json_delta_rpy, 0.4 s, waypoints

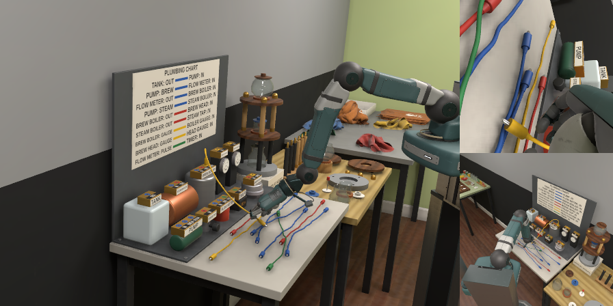R 641 -122 29, 28 -52 -80, 88 47 0, 13, tips 17 27 106, 17 67 108, 6 44 74. Base. Camera 1184 1619 777, -23 -93 -27, -97 22 6

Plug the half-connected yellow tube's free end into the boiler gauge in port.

{"arm": {"position": {"x": -3.9, "y": 11.2, "z": -9.5}, "rotation": {"roll": 4.8, "pitch": 2.6, "yaw": -3.1}, "grip": 0.03, "thumb": {"thumb_x": 0.5, "thumb_y": 4.7, "thumb_z": -0.6}, "index": {"index_x": 0.7, "index_y": -5.6, "index_z": -1.2}, "middle": {"middle_x": 0.1, "middle_y": -0.3, "middle_z": -0.1}}}
